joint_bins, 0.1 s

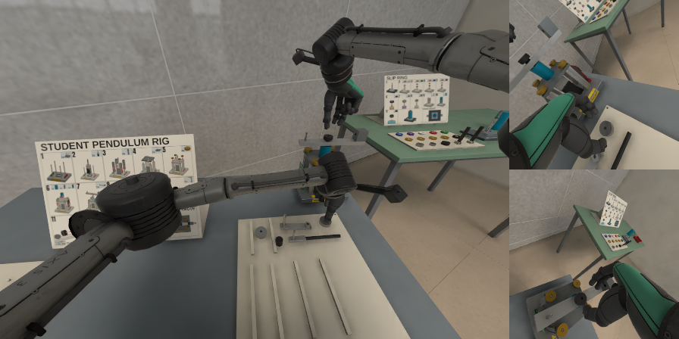R joints 129 9 -114 42 85 -86 75, 731 -169 1025, 0 0 -100, 70 -72 0, 38, tips 15 20 124, 24 73 126, 6 73 125, -9 40 66, -22 39 59. L joints 94 3 -85 82 48 -74 61, 555 -158 826, -2 0 -100, -94 35 2, 47, tips 15 -16 124, 23 -78 125, 7 -78 125, -10 -40 66, -21 -39 60. Torso joints 153. Base. Head 6 21. Camera 203 10 1209, 81 10 -57, 10 -99 -3

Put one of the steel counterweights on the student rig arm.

128 128 128 128 128 128 128 100 128 128 128 128 128 128 128 128 128 128 128 128 128 128 128 125 127 125 127 123 129 132 124 128 128 128 128 128 128 128 128 128 128 128 128 128 128 128 128 128 128 128 128 128
